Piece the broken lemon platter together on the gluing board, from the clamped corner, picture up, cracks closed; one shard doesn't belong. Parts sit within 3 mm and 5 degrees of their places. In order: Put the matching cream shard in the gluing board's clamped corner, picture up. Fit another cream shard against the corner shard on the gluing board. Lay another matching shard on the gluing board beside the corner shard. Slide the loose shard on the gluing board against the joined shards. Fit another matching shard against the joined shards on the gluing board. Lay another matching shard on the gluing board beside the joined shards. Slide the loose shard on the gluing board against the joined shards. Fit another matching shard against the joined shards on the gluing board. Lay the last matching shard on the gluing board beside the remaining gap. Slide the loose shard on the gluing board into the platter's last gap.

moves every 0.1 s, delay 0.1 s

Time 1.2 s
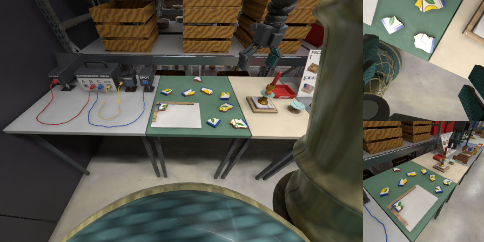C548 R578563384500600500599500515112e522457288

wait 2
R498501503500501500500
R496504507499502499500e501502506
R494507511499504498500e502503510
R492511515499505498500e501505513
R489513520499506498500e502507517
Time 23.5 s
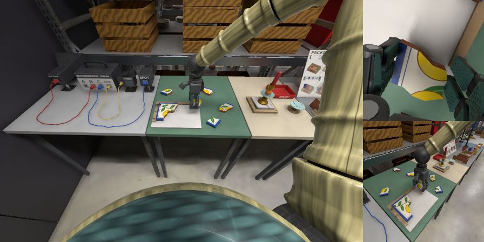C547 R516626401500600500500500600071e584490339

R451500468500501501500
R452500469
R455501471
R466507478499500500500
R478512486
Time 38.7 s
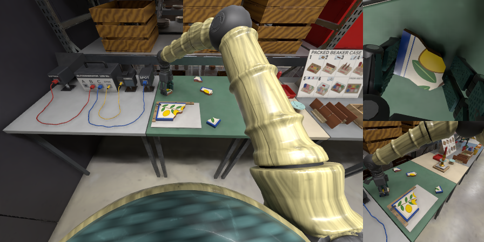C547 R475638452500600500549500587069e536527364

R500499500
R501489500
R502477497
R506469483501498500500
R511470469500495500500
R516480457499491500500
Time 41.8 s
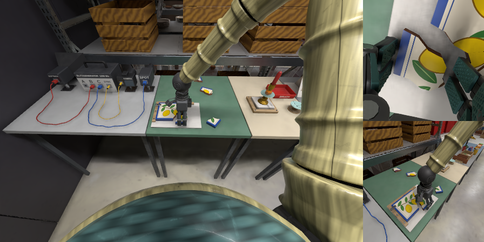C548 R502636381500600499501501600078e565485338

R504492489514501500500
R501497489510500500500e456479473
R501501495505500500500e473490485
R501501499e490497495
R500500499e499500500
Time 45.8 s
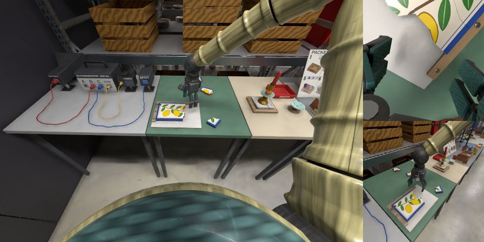C548 R516625409497600506464493593100e589495341

R531502548499476499500e523534515
R532501548499476498500e518534515
R531501547500476498500
R530501547500476498500
R530501547500479498500
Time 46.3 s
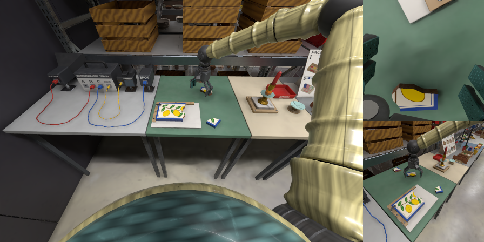C548 R534626436497600501426497567112e602515350

R529503545500482498500
R523508535500488499500
R514512523501494499500
R505508511
R499501503
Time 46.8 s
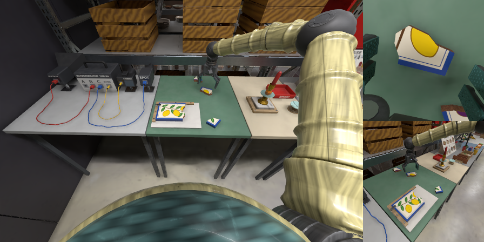C548 R549630457499600499410500543112e600529357

hold
hold
hold
hold
hold
R498499499
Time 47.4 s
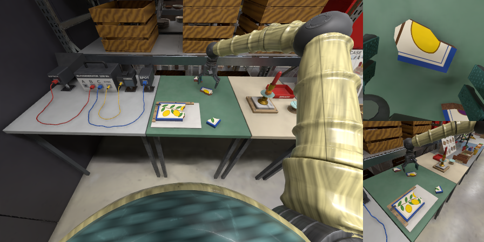C548 R549630458500600500410500543112e600529358

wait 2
R500500500
hold
R501507499
R502520498500499500500
R503525499e503514504
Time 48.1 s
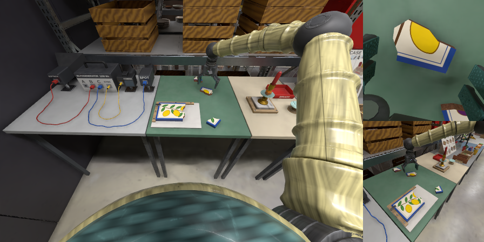C548 R549631458500600500410500543112e600529358

R501518500e502512504
R500510499500500500468
hold
hold
hold
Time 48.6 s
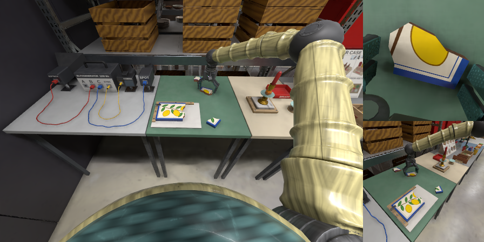C548 R549640457500600500409500542102e600534359

hold
hold
R499493500
R499482499
R495472491500505500500
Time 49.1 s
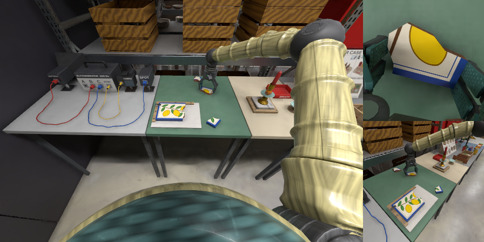C548 R549638457500600500409500542093e600533359

R487468477500513500500
R479474465500520500500
R474487455499527500500e499467484
R472497451499531500500e495468485
R472500450499532500500e490468486
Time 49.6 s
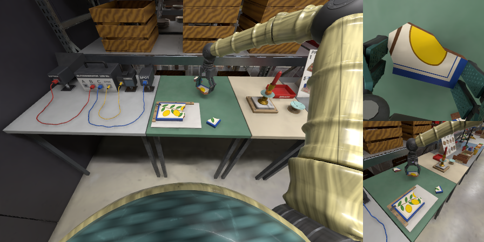C548 R540626440500600501430499571093e601517352

R471499449499533500500e485467486
R471499448499533500500
R471500449499532500500
R472501451499529500500
R477505460499522500500
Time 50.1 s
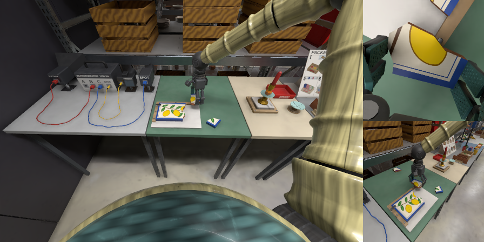C548 R524627412500600501485499599093e592498343

R484511473499512501500
R492511486499505501500
R497506495
hold
hold
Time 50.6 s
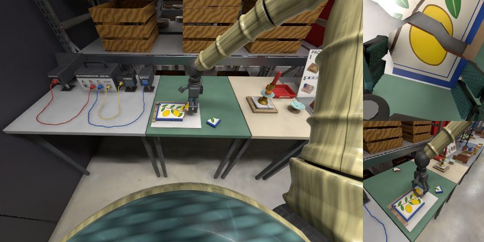C548 R518631402500600500502500600093e582492341

hold
R500508500501500501500
R499516501502501501500
R498515501
R496510501501500500500
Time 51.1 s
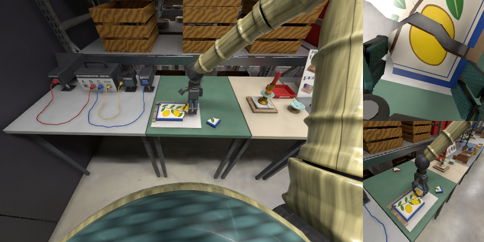C548 R518635402499600501503499600093e581493342

R495504502e499505504
R494501503e500504503
R494500503e497502502
R495500503e496501502
R497500502e498501501
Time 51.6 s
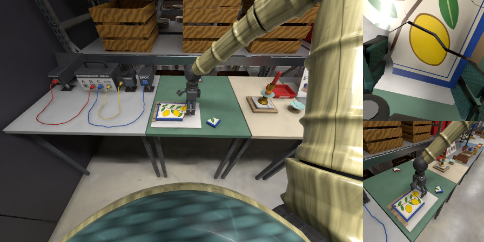C548 R515637404499600502502498600093e579495344

Re499500500
hold
hold
R500500501501500500510
R500500501501500500508
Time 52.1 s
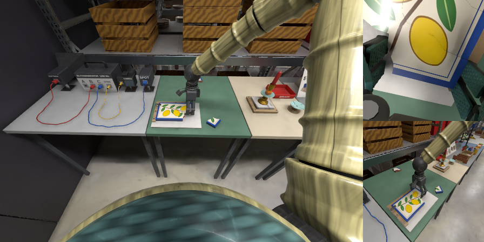C547 R515637404499600502502498600094e579495345

hold
hold
R500495499
R501486499
R504477497500503500500
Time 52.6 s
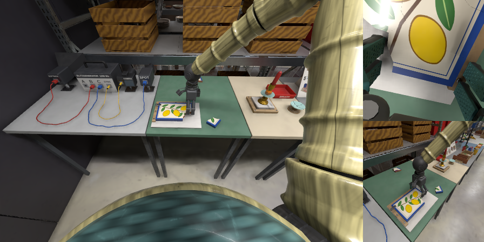C548 R515636404499600502502498600101e579495344

R509473493500508500500
R520478484499514500500
R533488474499519500500
R542495469499522500486
R543498467499522499500
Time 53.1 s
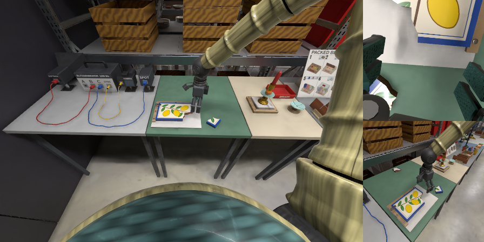C548 R526626395499600502526498596101e584484333

R542500467499522499500e514481474
R542501468498522499500e514484475
R537504472498518499500e509488480
R526509480499511499500
R514510489500505499500
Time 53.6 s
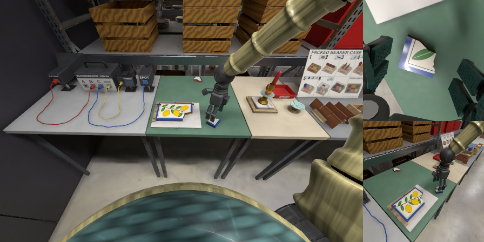C547 R548626379500600501560500580087e592475319

R505506496
hold
hold
hold
R498513500499500500500
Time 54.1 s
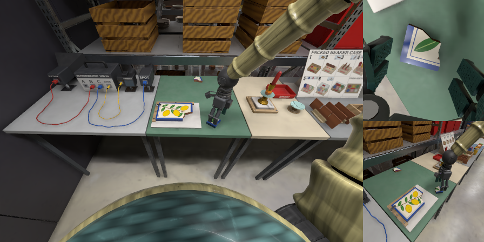C548 R551629377500600501562499578088e591474319

R497525500
R498523500
R499514500500500501464
R500505499
R500501499500500500500
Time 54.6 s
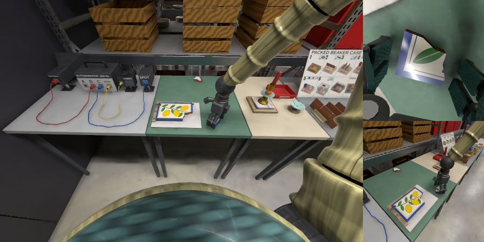C547 R550638377500600500562500578083e588478326

R500500500
hold
hold
R500498500
R499490500
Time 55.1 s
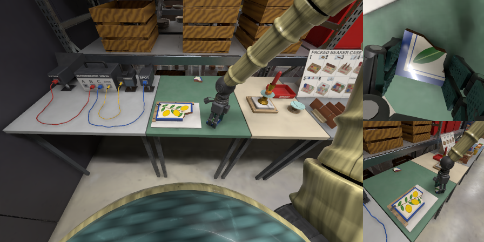C548 R550638377500600500562501578066e588478326

R497480500500499500500
R487472500500491500500
R474470502500482500500
R461480504500476500500
R452492505500472500500e494510515
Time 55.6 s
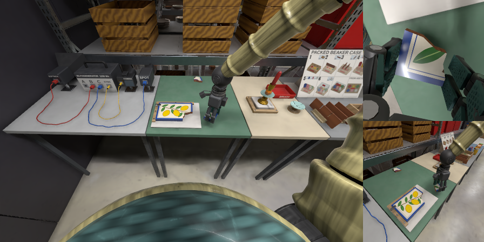C547 R542626378500600500547500588066e591475320

R449500506500471500500
R453504505500473501500
R466509503500481501500
R479512501500490501500
R491509500
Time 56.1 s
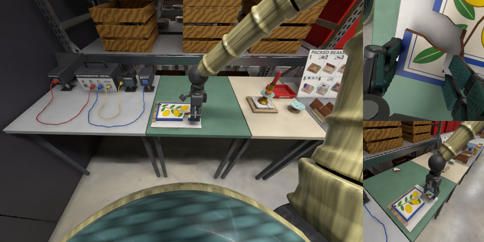C548 R519628380501600500503500600066e584481330

R498503500
hold
hold
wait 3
R501499500
hold
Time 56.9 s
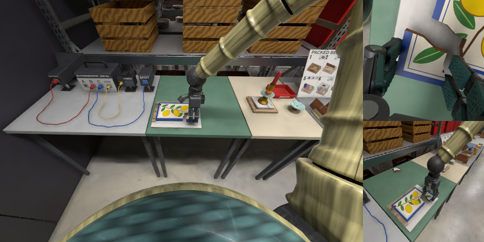C548 R518629380500600500502500600066e582482332

hold
hold
R499511500
R498521500
R498517500
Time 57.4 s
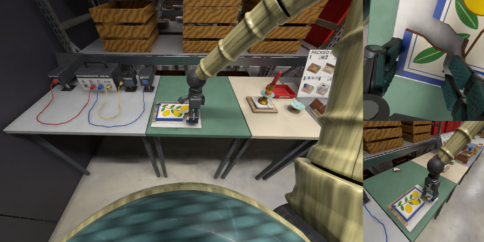C547 R518633380500600499502501600066e581483333

R499508500500499500510
R500502499501499500507
hold
hold
R500498499501501500500
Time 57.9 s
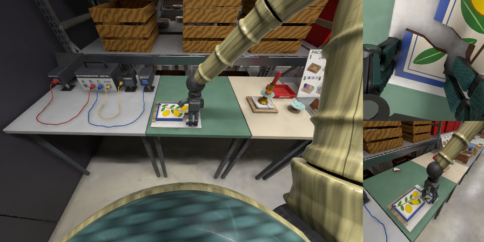C548 R518637380500600500501500600073e578485335

R500493497508501500500
R500490494514500500500e461467473
R498492490514500500500e449468471
R499498490510500500500
R501502494505500499500
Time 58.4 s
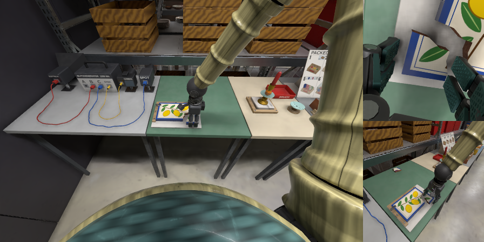C547 R517634377500598518502482598073e564474327

R501501498
R500499500500500500500
R500499500500500500473
hold
hold
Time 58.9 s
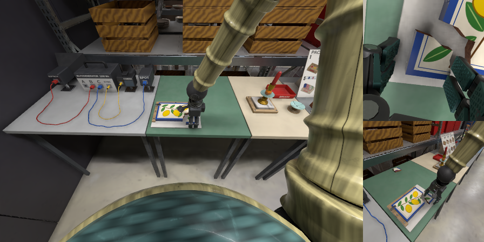C548 R517634376501598521502479598067e554471322

hold
R500501501499500500500
R500503503495500500500
R499504505492500501500
R498503508493500501500
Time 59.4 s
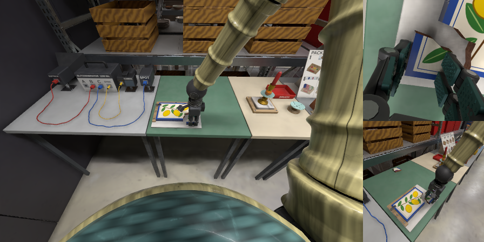C547 R518634377501599516502484599046e559473325

R495504509
R492504510
R493504509
R496504506
hold
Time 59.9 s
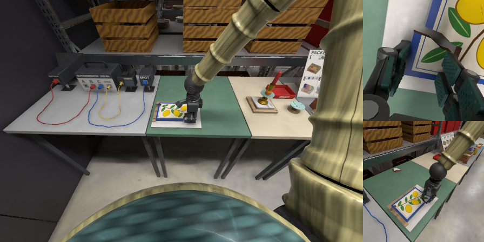C547 R515634382500599512502488599047e568478331

R499504501
hold
R499504501
R496504504
R493504507
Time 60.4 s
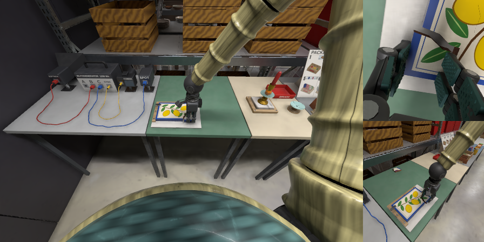C547 R514634382500599512502488599047e567478331

R494504507
R496504505
hold
hold
R498504502500499500512
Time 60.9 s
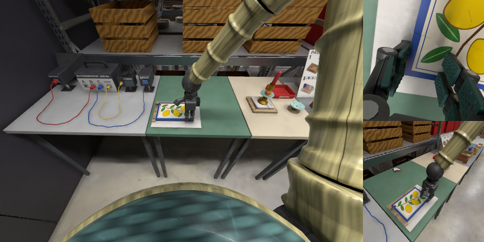C547 R513634384500599512502488599047e567480333

hold
hold
hold
R499497500
R499487500
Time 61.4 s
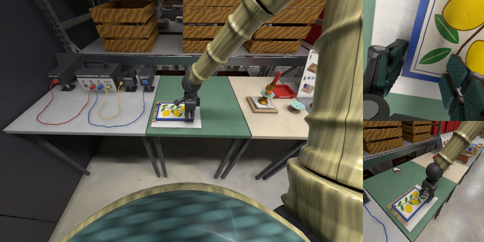C547 R512634384500599512502488599059e567480333

R503476500e520492489
R509469500e528490484
R520468502e536491480
R534470505e545494478
R545471506500500500540e551496476
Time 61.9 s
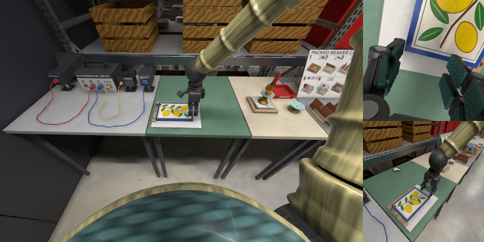C548 R519620385500599512501488599060e579476325

R549474506500500500540e551498475
R543479505500500500540e542501478
R533484505500500499530e531501482
R521489503
R509495501
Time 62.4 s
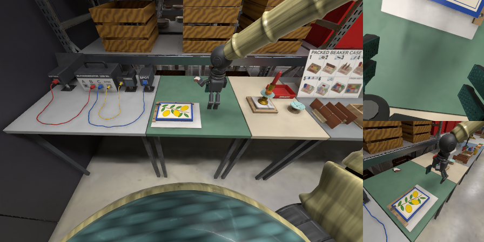C548 R541608388500599512501488599112e604475313

hold
hold
hold
hold
hold
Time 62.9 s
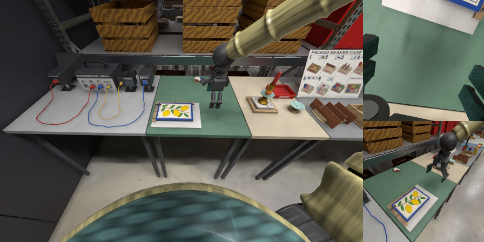C548 R542608388500599512501488599112e605475312

hold
hold
hold
hold
hold
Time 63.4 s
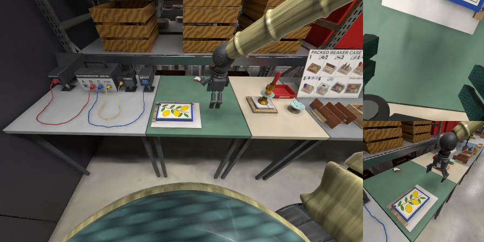C548 R542608388500599512501488599112e605475312

done
